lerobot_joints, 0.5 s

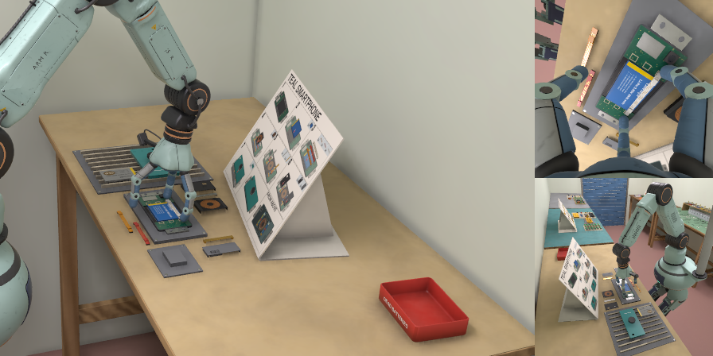R joints -15 25 113 1 44 15, 363 118 35, -20 0 -98, 98 0 -20, 111, tips 0 -63 147, 55 32 147, -55 32 147. Torso joints 240. Base. Camera -189 -1517 907, 40 82 -42, 91 -41 7
{"j1.pos": -15.1, "j2.pos": 25.0, "j3.pos": 113.0, "j4.pos": 0.8, "j5.pos": 43.7, "j6.pos": 14.6, "grip.pos": 78, "thumb_x.pos": 0.0, "thumb_y.pos": -63.0, "thumb_z.pos": 146.8, "index_x.pos": 55.1, "index_y.pos": 31.7, "index_z.pos": 146.8, "middle_x.pos": -54.9, "middle_y.pos": 31.6, "middle_z.pos": 146.6, "t1.pos": 239.8, "forward.pos": 0.0, "left.pos": 0.0, "turn_left.pos": 0.0}

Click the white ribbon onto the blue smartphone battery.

{"j1.pos": -13.4, "j2.pos": 23.4, "j3.pos": 113.9, "j4.pos": 0.7, "j5.pos": 44.6, "j6.pos": 13.0, "grip.pos": 78, "thumb_x.pos": 0.0, "thumb_y.pos": -63.2, "thumb_z.pos": 146.7, "index_x.pos": 55.2, "index_y.pos": 32.3, "index_z.pos": 146.5, "middle_x.pos": -55.3, "middle_y.pos": 31.9, "middle_z.pos": 146.5, "t1.pos": 239.8, "forward.pos": 0.0, "left.pos": 0.0, "turn_left.pos": 0.0}
